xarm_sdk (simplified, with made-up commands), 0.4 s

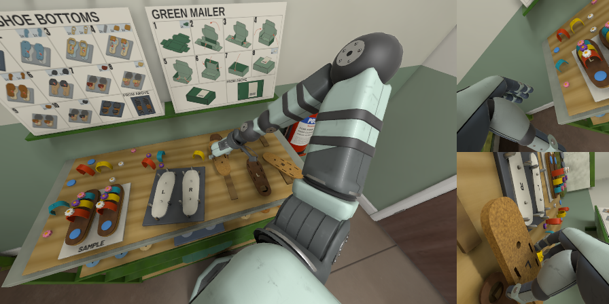R 442 -290 958, 40 -17 -90, 39 92 0, 40, tips 12 3 105, 13 73 105, 6 38 53, -9 36 47. L 448 356 1106, 0 0 -100, -100 0 0, 81, tips 13 10 103, 18 -89 104, 3 -89 105, -11 -90 102. Base. Head -41 49. Camera 111 -52 1454, 49 -43 -76, -66 -75 0
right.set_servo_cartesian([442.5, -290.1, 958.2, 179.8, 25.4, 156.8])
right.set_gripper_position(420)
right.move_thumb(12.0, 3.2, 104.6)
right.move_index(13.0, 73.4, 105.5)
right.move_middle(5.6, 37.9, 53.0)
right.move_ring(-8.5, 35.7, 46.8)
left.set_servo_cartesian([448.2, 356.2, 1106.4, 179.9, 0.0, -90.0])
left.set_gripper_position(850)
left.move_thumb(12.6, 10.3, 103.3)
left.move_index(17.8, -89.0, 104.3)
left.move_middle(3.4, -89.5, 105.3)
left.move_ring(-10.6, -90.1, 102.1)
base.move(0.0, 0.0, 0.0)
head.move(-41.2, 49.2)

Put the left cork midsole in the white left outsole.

right.set_servo_cartesian([477.9, -183.1, 965.3, 179.3, 25.4, 149.1])
right.set_gripper_position(258)
right.move_thumb(14.0, 26.2, 102.6)
right.move_index(13.7, 52.1, 103.2)
right.move_middle(5.6, 37.9, 52.9)
right.move_ring(-8.5, 36.7, 46.8)
left.set_servo_cartesian([448.8, 356.6, 1105.7, 179.9, 0.0, -90.0])
base.move(-0.1, 0.1, 0.0)
